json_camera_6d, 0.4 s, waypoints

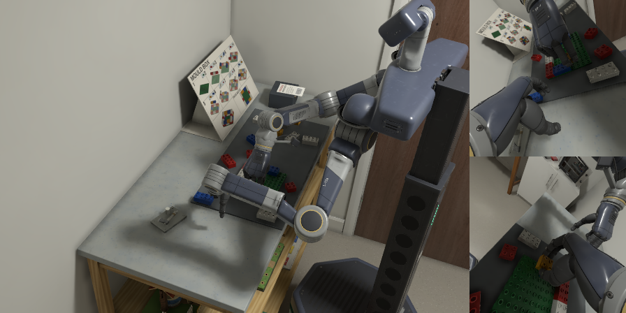R 84 110 1805, -2 79 62, -40 56 -73, 26, tips 15 26 124, 24 67 126, 6 67 125, -10 43 55, -22 42 51. L -37 159 1724, -3 79 61, -8 61 -79, 72, tips 14 -3 124, 24 -90 125, 6 -90 126, -10 -40 66, -21 -39 59. Base. Camera 1269, 3 -79 -62
{"right": {"position": [0.084, 0.110, 1.805], "rotation": [0.918, 0.261, -0.298, -0.396, 0.560, -0.727], "gripper": 0.026, "thumb": [0.015, 0.026, 0.124], "index": [0.024, 0.067, 0.126], "middle": [0.006, 0.067, 0.125], "ring": [-0.010, 0.043, 0.055], "little": [-0.022, 0.042, 0.051]}, "left": {"position": [-0.037, 0.159, 1.724], "rotation": [0.997, 0.070, -0.045, -0.079, 0.608, -0.790], "gripper": 0.072, "thumb": [0.014, -0.003, 0.124], "index": [0.024, -0.090, 0.125], "middle": [0.006, -0.090, 0.126], "ring": [-0.010, -0.040, 0.066], "little": [-0.021, -0.039, 0.059]}, "base": [0.000, 0.000, 0.000]}

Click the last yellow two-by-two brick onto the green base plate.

{"right": {"position": [0.084, 0.116, 1.811], "rotation": [0.918, 0.263, -0.296, -0.395, 0.559, -0.729], "gripper": 0.011, "thumb": [0.017, 0.048, 0.117], "index": [0.022, 0.055, 0.122], "middle": [0.006, 0.056, 0.121], "ring": [-0.010, 0.043, 0.055], "little": [-0.021, 0.041, 0.052]}, "left": {"position": [-0.037, 0.159, 1.724], "rotation": [0.997, 0.070, -0.045, -0.079, 0.607, -0.790], "gripper": 0.072, "thumb": [0.014, -0.003, 0.124], "index": [0.024, -0.090, 0.125], "middle": [0.006, -0.090, 0.126], "ring": [-0.010, -0.040, 0.065], "little": [-0.021, -0.039, 0.059]}, "base": [0.000, 0.000, 0.000]}
